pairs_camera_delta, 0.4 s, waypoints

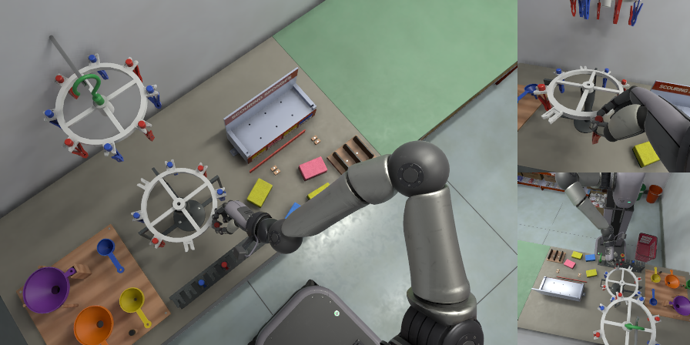R -97 124 932, -60 46 66, -39 -88 26, 3, tips 13 29 104, 13 52 105, 6 37 57, -8 35 51. Base. Camera 1092, 0 -29 -96

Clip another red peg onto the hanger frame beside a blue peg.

position x=-5 y=-1 z=+6 grip=-3 thumb thumb_x=+0 thumb_y=+3 thumb_z=-1 index index_x=+0 index_y=-2 index_z=+0 middle middle_x=+0 middle_y=+0 middle_z=+0 ring ring_x=+0 ring_y=+0 ring_z=+0
